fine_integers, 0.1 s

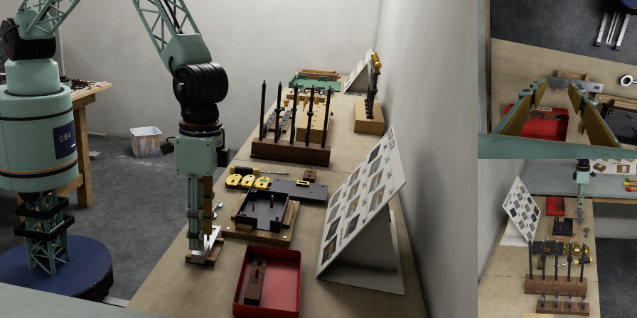R 817 -505 844, 2 -1 -100, -5 100 -1, 62. Base. Camera 1087 -1349 1362, -20 91 -35, 97 23 4
81734,-50524,84407,-728,31227,-184,6158,0,0,0

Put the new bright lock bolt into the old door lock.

81621,-50439,83407,-737,31402,20,6158,-5,18,1
